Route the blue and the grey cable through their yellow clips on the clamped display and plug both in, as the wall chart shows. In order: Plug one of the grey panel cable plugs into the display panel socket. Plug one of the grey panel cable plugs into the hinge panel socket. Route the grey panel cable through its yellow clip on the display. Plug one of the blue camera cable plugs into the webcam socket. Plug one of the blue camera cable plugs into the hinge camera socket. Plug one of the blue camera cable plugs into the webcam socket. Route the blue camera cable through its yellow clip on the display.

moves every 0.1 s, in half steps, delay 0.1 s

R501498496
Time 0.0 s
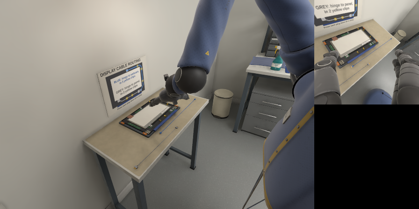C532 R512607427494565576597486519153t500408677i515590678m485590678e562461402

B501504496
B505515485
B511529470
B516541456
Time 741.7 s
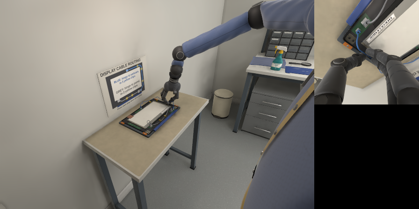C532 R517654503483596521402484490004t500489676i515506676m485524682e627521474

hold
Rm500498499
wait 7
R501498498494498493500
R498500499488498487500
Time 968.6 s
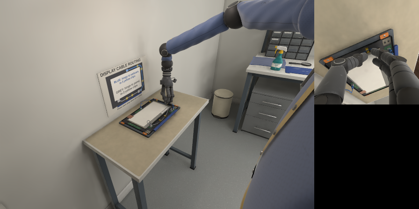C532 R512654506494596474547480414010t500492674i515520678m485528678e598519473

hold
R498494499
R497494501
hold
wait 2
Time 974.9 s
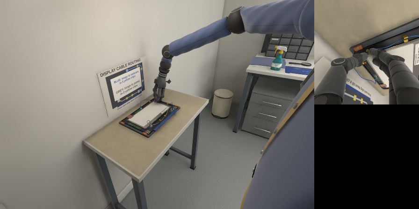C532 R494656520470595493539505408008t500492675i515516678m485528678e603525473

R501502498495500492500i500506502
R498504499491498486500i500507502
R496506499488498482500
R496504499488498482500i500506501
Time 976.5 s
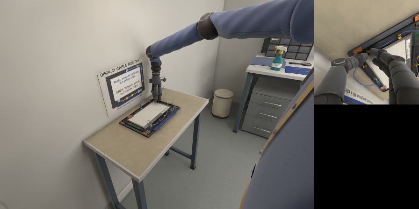C532 R493658521494596474538478410007t500493674i515517678m485528678e565529463

Ri500499500
R505504493499500497500
R507506492496500494500
R505504491495500492500
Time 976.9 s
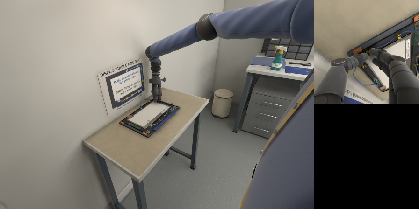C532 R493658520495596473538477410007t500493674i515517678m485528678e563529463

R504502491495500492500
Rt500498502
R506502490t500497503
Rt500496504e483520489
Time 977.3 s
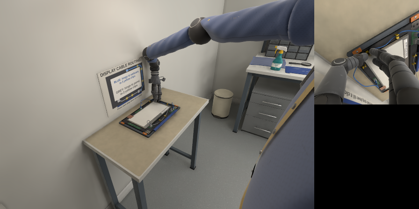C532 R493658520498595470537473411006t500494674i515517678m485528678e554533458

R508502490499500497500t500494504e477516487
R506504490t500493503e479518483
Rt500493502e480520486
Rt500492502
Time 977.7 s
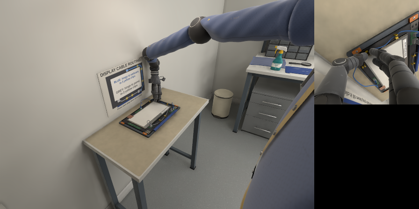C532 R493657520499595470537473411008t500493675i515516678m485528678e553532458

Rt500493501
Rt500493502
R505500491t500493502
R505496493t500494503
R505492493t500494504
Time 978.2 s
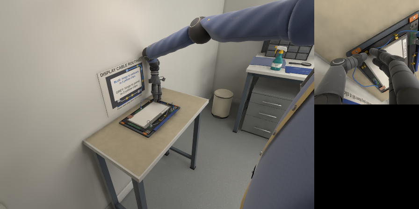C532 R493658520499595470537472411009t500491674i515516678m485528678e553532458

R503486493t500497504
R505480493t500500501
R505478493t500503499
Rt500504498
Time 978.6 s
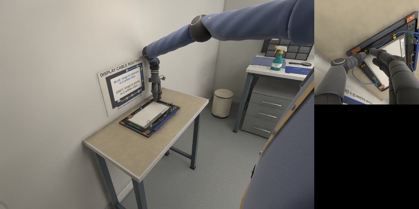C532 R494655520499595470537472411012t500489677i515516678m485528678e554530458

R503490493t500503498
hold
hold
hold
hold
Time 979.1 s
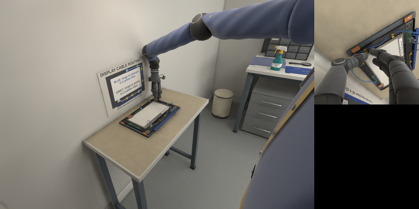C532 R493654520499595470537472411008t500492674i515516678m485528678e555529459

R505498491
R508498490
hold
hold
hold
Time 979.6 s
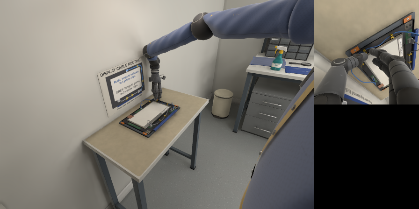C532 R494654520499595470537472411008t500492674i515516678m485528678e557528460

R506496490502506507500
R510490487505510515500
R515484489505512519500
R510480485507512522500
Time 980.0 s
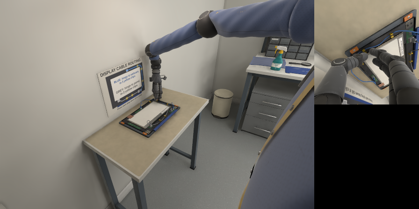C532 R495654519494596472535475410008t500492674i515516678m485528678e568526465

R506482483507512522500
R504480484506514524500
R503484486504512519500
R503490493502506511500
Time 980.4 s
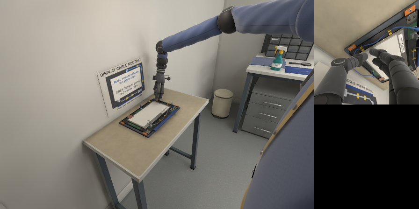C532 R495650516478595478530485406008t500492674i515516678m485528678e594524472

hold
hold
hold
hold
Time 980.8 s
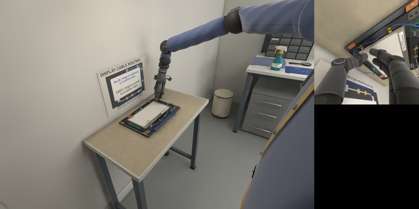C532 R495650516473594479528487405008t500492674i515516678m485528678e601525473

hold
R501494498
R498494499
hold
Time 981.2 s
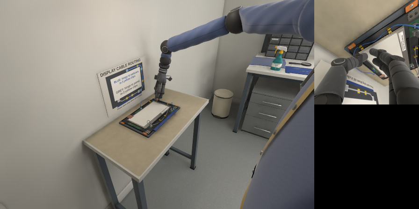C532 R496649516473594479528487405008t500492674i515516678m485528678e601525473

hold
hold
R498496495507502492500
R495496492517502483500
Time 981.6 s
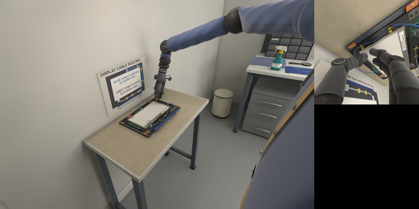C532 R495649516473594479528487405008t500492674i515516678m485528678e601525473

R490496487521502480500
R489496489521502478500
R489496489521502478500
R491496490521504478500
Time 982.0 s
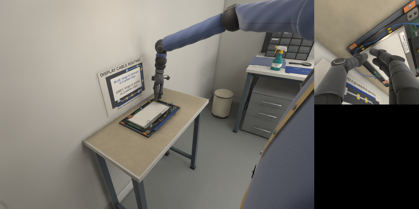C532 R494650515485598491526495403008t500492674i515516678m485528678e594521472

R491498490521504478500
R493498491519502479500
R495498492511500487500
hold
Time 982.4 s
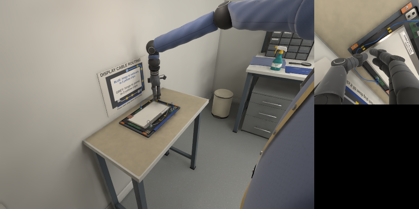C532 R493650515499600505524505403008t500492674i515516678m485528678e584519470

R501496496503500499500
hold
hold
hold
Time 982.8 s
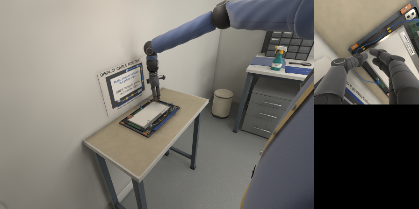C532 R492650514501600508524507403008t500492674i515516678m485528678e582518470

hold
Rt500482502i500512500m500516500
hold
Rt500482502i500513500m500516500
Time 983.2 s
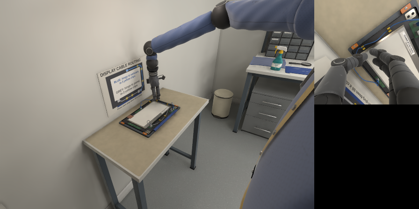C532 R492650514502600508524507403012t500490675i515518678m485531678e582518470

Rt500480501i500514500
Ri500511500
Ri500508500
hold
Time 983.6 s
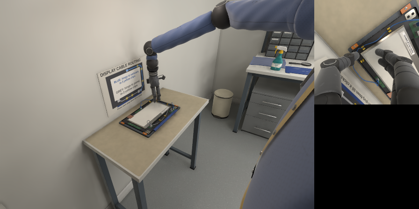C532 R492650514502600508524507403054t500464677i515535678m485546678e582518470

hold
hold
R487486495499510502500
R475478492499518504500
R474480490498524506500
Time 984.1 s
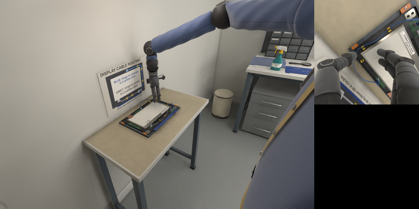C532 R492649514501600508522507403059t500460677i515538678m485546678e582518470

R480488490497528507500
R486494492495532509500
R488494493495534509500
R490498494496534509500
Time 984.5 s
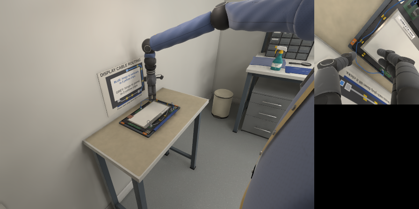C532 R487647513498600505502505400059t500460677i515538678m485546678e582520470

R490496492496534509500
R490496492496534509500
R490496492496530509500
R494498493497520507500
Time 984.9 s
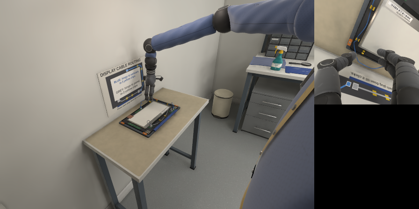C532 R484647512493600504477502403059t500460677i515538678m485546678e585523470

hold
hold
hold
R497500518504502506500
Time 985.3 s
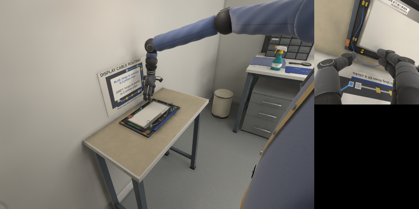C532 R484647512490599503468500405059t500460677i515538678m485546678e587525471

R496502539506506513500
R497504552506506517500
R495504547505506519500
R497500529506504513500
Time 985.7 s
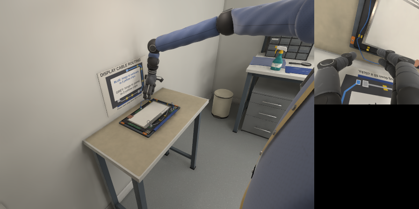C532 R483648519483598506465500406060t500460677i515538678m485546678e591527471

hold
R497494497
hold
Rt500496500i500498500m500512500
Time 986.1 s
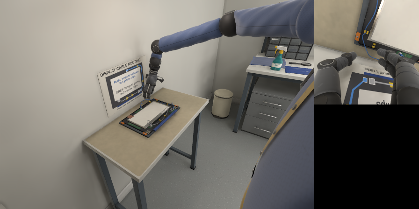C532 R482648523478597509464500407060t500460677i515538678m485546678e594528472

Rm500522500
Rm500521499
Rm500516499
Rm500512500
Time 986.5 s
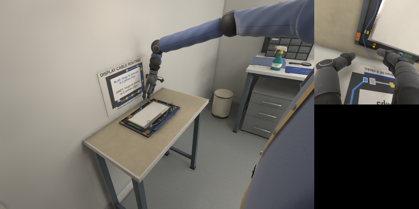C532 R482648523478597509464500407071t500457677i515537678m485564679e594528472

hold
Rm500508500
Rm500504500
hold
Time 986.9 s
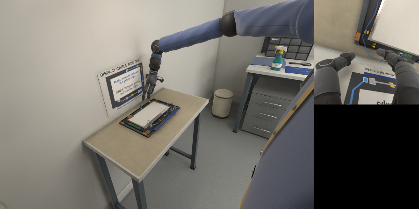C532 R482648523478597509464500407078t500457677i515537678m485577678e594528472

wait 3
R499498497
hold
hold
R500496496
hold
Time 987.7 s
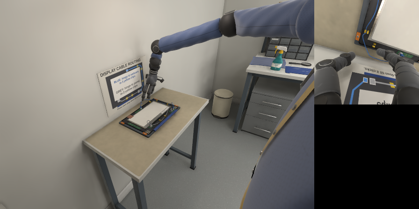C532 R482648523478597509464500407079t500457677i515537678m485579678e594528472

R498496495
R484502487e474504494
R466506476
R456508470
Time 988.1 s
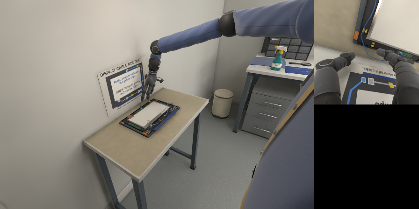C532 R479649522478597509464500407079t500457677i515536678m485579678e592528471

R461506472
R475502482
hold
hold
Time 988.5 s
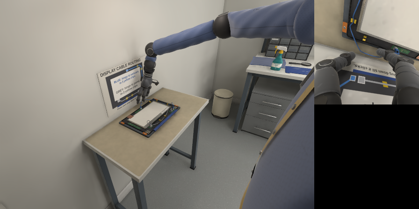C532 R473651518478597509463500407079t500457677i515536678m485579678e586529470

hold
Rt500513500i500490500
Rt500520500i500486500
Rt500519500i500486500
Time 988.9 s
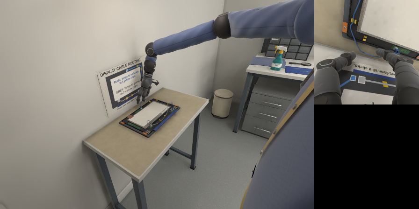C532 R473651518478597509464500407071t500462677i515532678m485579678e586530470

hold
hold
Ri500498500
hold
hold
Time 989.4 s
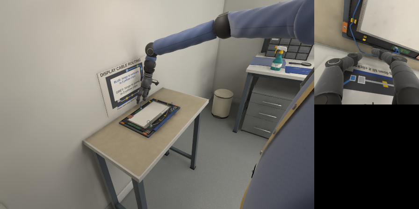C532 R473651518478597509464500407050t500477677i515521678m485579678e586530470

hold
R502504507
R502510518
R501514524
R500510522
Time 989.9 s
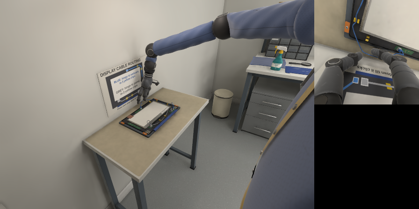C532 R473653520478597509464500407050t500477677i515521678m485579678e585530469

R499504513
R501498503
hold
hold
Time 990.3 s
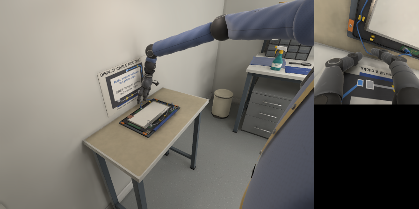C532 R473654523478597509464500407050t500477677i515521678m485579678e583532469

R499504497
R499510497
R499514497
R500512500
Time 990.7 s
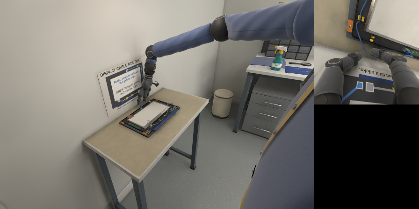C532 R473656523478597509464500407050t500477677i515521678m485579678e582533468

R501508498
hold
hold
hold
Rt500515498i500485497
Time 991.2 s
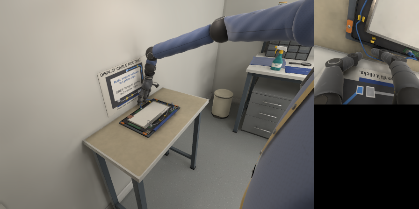C532 R473658523478597509464500407050t500477677i515521678m485579678e582534468

hold
hold
hold
Rt500502499
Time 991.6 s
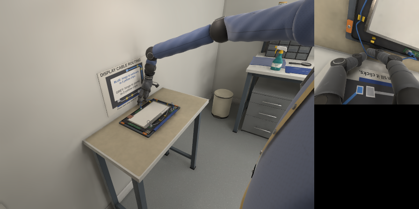C532 R473658523478597509464500407031t500490675i515508676m485579678e582534468

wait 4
R502494494498496506500
R505490493498490512500
R508490495496486516500
R507490494496486516500
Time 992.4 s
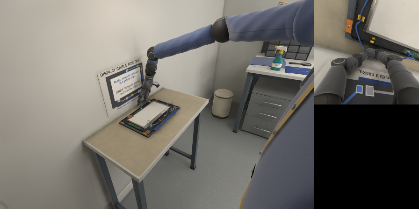C532 R473657523474596507466498406030t500491675i515508676m485579678e586534469

R504490495494486515500
R503488493494486515500
R505490493496486516500
R507490494496488516500
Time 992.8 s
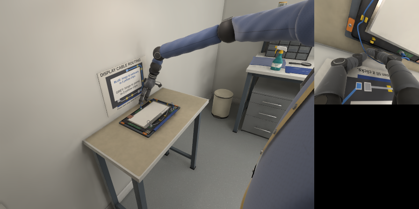C532 R474656522464593501477492403030t500491675i515508676m485579678e593535471

R507492494496486516500
R505490491497486514500
R504492489496484511500
R504492489496482509500
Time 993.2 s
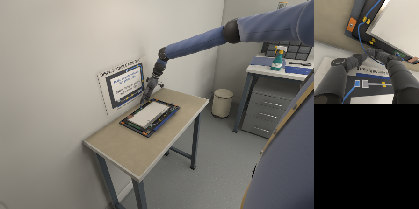C532 R475654521454588494489487401030t500491675i515508676m485579678e601537471

R504494489496482509500
R504492489497482507500
R505494487495480507500
R503494486495480507500
